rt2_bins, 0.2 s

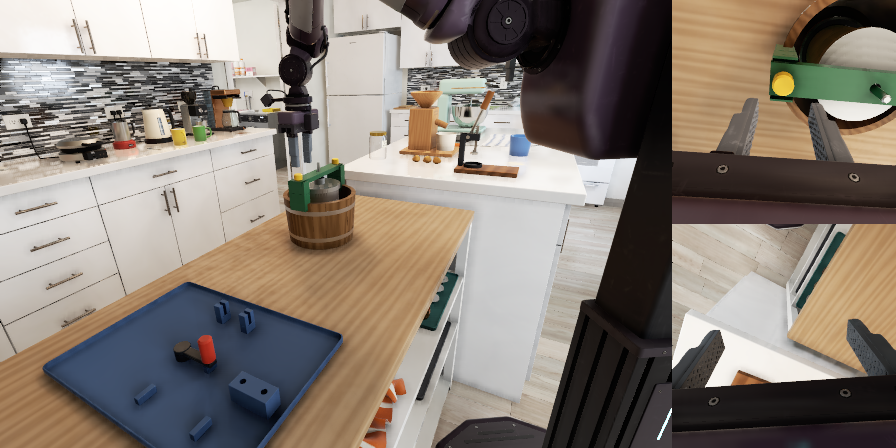R 374 -36 434, 0 0 -100, 0 100 0, 110. L 378 534 255, 0 1 -100, 85 -53 0, 44. Base. Camera -503 495 440, 92 -4 -38, -6 -100 -3

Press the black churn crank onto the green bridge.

0 128 128 128 128 128 128 0 95 145 119 127 127 126 138 128 128 128
